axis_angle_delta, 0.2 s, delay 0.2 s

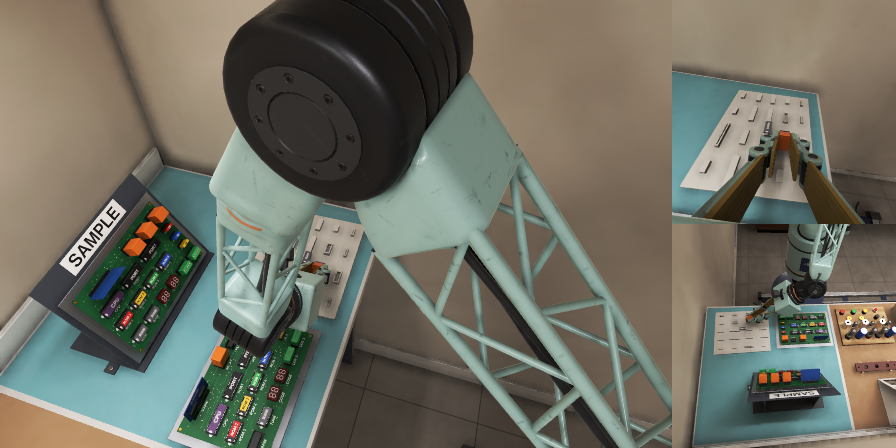R 617 -362 56, 2 -73 -69, -100 -3 1, 19. Camera 388 163 907, 21 -60 -77, -95 -32 -1

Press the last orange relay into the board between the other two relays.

position: 0.4 0.0 -0.3; rotation: -0.06 1.00 -0.04 5.6; gripper: 1.0
